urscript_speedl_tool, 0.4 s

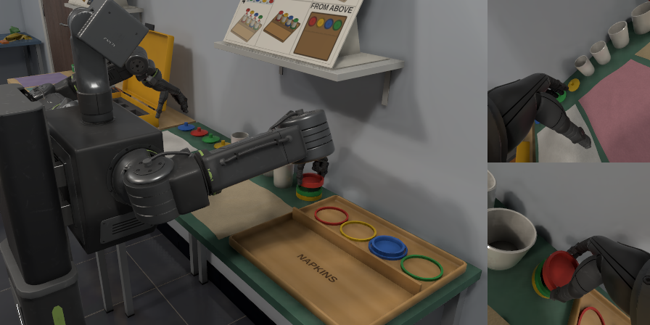R 188 586 1203, 0 100 0, 81 0 59, 69, tips 13 1 105, 20 84 106, 5 83 105, -8 35 48, -18 34 43. L -231 463 1426, 0 100 0, -81 0 -58, 81, tips 13 10 103, 18 -89 104, 3 -90 105, -11 -90 102, -24 -88 86. Base. Camera 645, 0 41 91, 100 0 0

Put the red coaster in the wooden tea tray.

speedl(in_tool([-0.088, -0.029, -0.016, 0.00, 0.00, 0.01]), a=5) # right
rq_move(82) # right
set_thumb([0.000, 0.000, 0.000]) # right
set_index([0.000, 0.000, 0.000]) # right
set_middle([0.000, 0.000, 0.000]) # right
set_ring([0.000, 0.000, 0.000]) # right
set_little([0.000, 0.000, 0.000]) # right
speedl(in_tool([0.000, 0.000, 0.000, 0.00, 0.00, 0.00]), a=5) # left
rq_move(0) # left
set_thumb([0.000, 0.000, 0.000]) # left
set_index([0.000, 0.000, 0.000]) # left
set_middle([0.000, 0.000, 0.000]) # left
set_ring([0.000, 0.000, 0.000]) # left
set_little([0.000, 0.000, 0.000]) # left
set_base([0.000, 0.000, 0.000])
